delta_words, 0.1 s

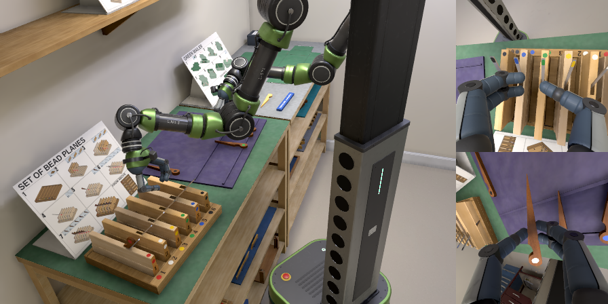R -92 818 1477, -28 88 -38, 49 47 74, 10, tips 0 -13 145, 12 13 147, -12 15 146. L -266 772 992, 51 86 -4, -45 22 -86, 21, tips 0 20 129, 12 -18 131, -12 -18 131. Base. Camera 972, -4 55 83, 100 8 0

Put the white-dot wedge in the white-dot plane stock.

R left 28 up 14 near 59 tipnear 7 cw 4 tipleft 4 close 10t500515494i500486495m500487495 L right 17 up 12 away 33 tipaway 10 tipleft 7 close 1t500500500i500501500m500501500 B500500500
